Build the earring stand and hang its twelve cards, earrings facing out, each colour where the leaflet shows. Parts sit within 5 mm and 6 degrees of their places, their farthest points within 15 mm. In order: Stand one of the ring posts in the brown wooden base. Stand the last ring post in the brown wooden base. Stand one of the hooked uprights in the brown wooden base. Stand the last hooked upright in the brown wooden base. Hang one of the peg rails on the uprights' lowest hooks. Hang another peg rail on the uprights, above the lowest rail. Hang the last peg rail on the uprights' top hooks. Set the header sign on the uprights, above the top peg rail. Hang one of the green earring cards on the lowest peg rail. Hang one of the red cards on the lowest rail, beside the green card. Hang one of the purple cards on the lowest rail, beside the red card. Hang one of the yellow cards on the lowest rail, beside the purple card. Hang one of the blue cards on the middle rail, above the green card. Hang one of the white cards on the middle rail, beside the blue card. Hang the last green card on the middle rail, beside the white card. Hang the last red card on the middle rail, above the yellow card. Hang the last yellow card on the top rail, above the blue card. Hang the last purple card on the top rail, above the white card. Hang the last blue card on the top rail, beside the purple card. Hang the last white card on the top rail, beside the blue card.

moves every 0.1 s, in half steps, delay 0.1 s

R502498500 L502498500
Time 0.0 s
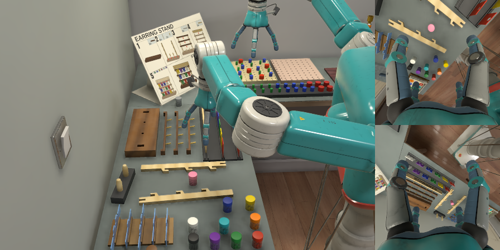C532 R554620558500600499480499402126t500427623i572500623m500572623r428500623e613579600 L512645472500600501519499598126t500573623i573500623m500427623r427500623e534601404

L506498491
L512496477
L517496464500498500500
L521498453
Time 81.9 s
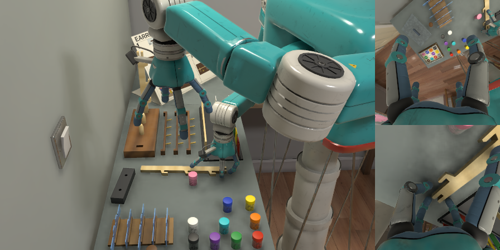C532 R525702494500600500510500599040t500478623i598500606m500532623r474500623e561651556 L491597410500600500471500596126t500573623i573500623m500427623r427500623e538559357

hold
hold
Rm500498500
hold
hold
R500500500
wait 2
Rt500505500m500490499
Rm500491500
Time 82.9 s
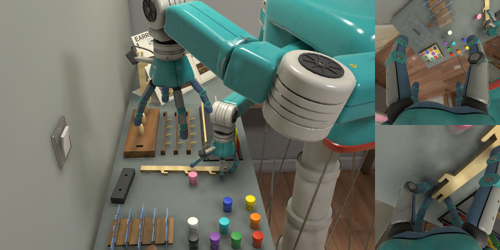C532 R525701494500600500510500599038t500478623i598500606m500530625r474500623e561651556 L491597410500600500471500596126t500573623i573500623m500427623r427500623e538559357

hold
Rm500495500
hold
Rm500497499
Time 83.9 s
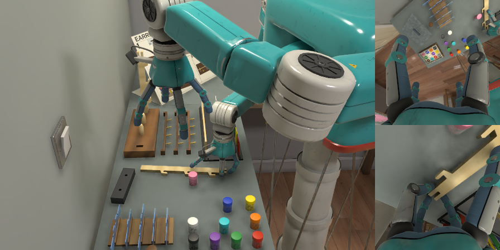C532 R525702494500600500510500599021t500482624i598500606m500517624r474500623e561651556 L491597410500600500471500596126t500573623i573500623m500427623r427500623e538559357

R502496502t500502499m500494499
R500484502t500504499
R498468502t500505498m500493498
R499454504500498500500t500507497
R498444509500496500500t500507497m500492498
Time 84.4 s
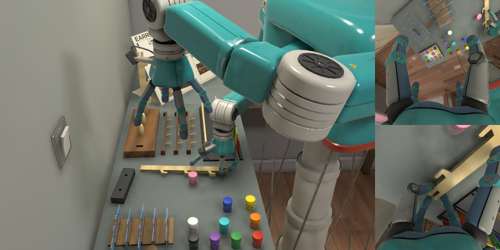C532 R524699494500600500510500599020t500482624i598500606m500516625r474500623e561651556 L491597410500600500471500596126t500573623i573500623m500427623r427500623e538559357

R494434518500494502500t500508497
R491428524500490502500e475492516
R486426532502486500500e466488522
R482426539502482500500e434472545
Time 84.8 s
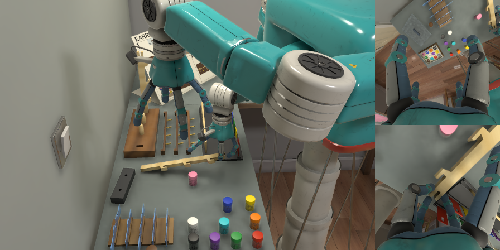C532 R523685497499600500506500600019t500485623i598500606m500518626r474500623e558650558 L491597410500600500471499596126t500573623i573500623m500427623r427500623e538559357

R479428543502480500500e410452566
R475430548502478500500e410442568
R469432545500478498500e425440559
R466432540500480498500e433440549
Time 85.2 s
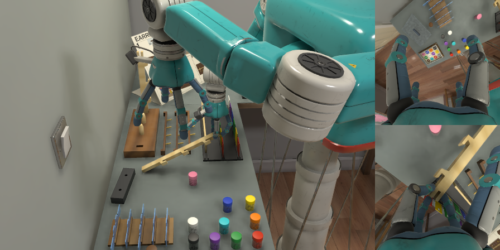C532 R518670506499600501491499600019t500485623i598500606m500518626r474500623e542642569 L491597410500600500471500596126t500573623i573500623m500427623r427500623e538559357

R460432535500480500500e438438538
R455432530502478500500e438432534
R452434524502478500500e435420532
R449434521500480500500e437412532
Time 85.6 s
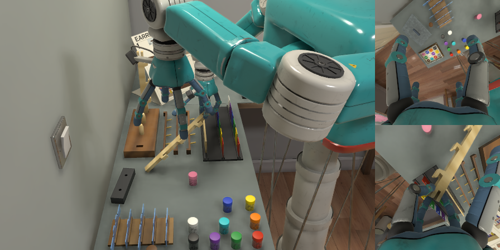C532 R509656514499600500476500597019t500485623i598500606m500518627r474500623e528628578 L491597410500600500471499596126t500573623i573500623m500427623r427500623e538559357

R448438513500482500500e442410525
R446442507500482500500e448412515
R445446501500480500500e453414508
R446448497500478500500e458418503
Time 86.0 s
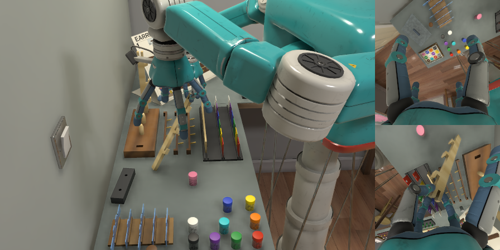C532 R497643517499600500462499592019t500485623i598500606m500518627r474500623e515609584 L491597410500600500471500596126t500573623i573500623m500427623r427500623e538559357

R450450496500476500500e465422501
R454450497500474500500e471424498
R463446500500474500500e476430495
R473442500500474500500e482448494
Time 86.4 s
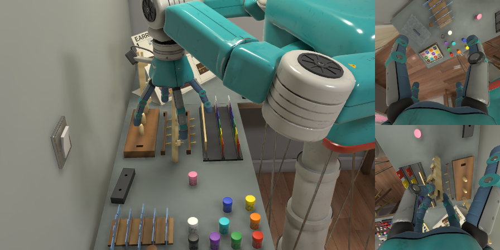C532 R486633516500600500446500584019t500485623i598500606m500518627r474500623e507592584 L491597410500600500471500596126t500573623i573500623m500427623r427500623e538559357

R482442502500478500500e489454496
R488446502500480500500e491452496
R494464501500484502500
R498484500500486500500
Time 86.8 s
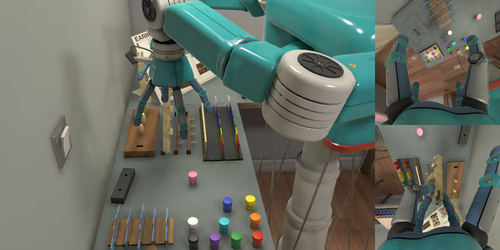C532 R481621516500600500432500573019t500485623i598500606m500518627r474500623e504580583 L491597410500600500471500596126t500573623i573500623m500427623r427500623e538559357

R498492500500486500500
R494496501500484500500
R491498504500480500500
R485498505500476500500
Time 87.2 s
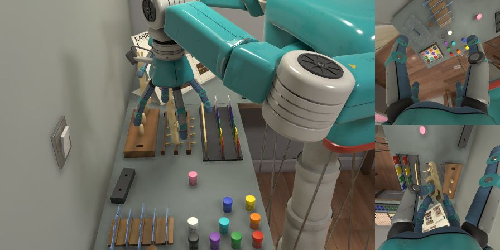C532 R479619516500600500423500564019t500485623i598500606m500518627r474500623e504579583 L491597410500600500471500596126t500573623i573500623m500427623r427500623e538559357

R475500507500472502500
R465502509500466502500
R457504511500464500500
R452504512500464500500
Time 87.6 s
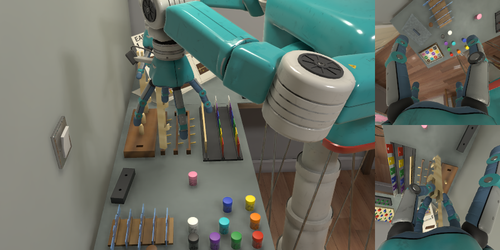C532 R474620518499600500412499548019t500485623i598500606m500518627r474500623e503579582 L491597410500600500471499596126t500573623i573500623m500427623r427500623e538559357

R450504515500464500500
R450506515500466502500
R454506514500470502500
R459504511500474502500
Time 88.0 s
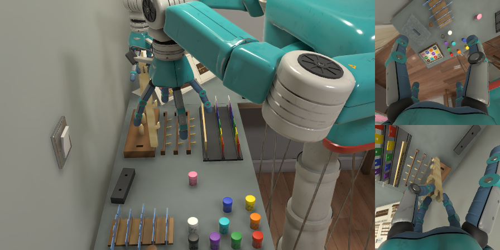C532 R463622521500600500403500524019t500485623i598500606m500518627r474500623e502580580 L491597410500600500471500596126t500573623i573500623m500427623r427500623e538559357

R465504509500476500500
R469502509500480500500
R477502507500486502500
R484500503500490502500
